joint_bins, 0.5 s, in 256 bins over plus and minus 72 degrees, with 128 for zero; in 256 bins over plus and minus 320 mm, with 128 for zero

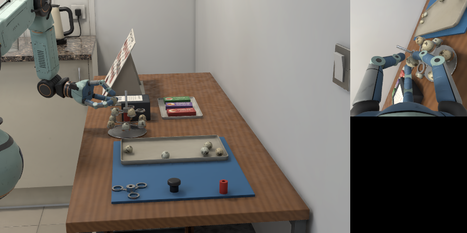R joints -42 58 102 -84 90 -13, 472 128 125, 58 -81 -11, -4 11 -99, 23, tips 0 -17 146, 18 8 147, -20 9 147. Torso joints 291. Base. Camera -391 -1524 637, 54 79 -30, 82 -57 -1

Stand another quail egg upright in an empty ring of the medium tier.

129 135 122 127 129 129 15 128 128 128 128 128 128 128 128 128 128 128 128 128
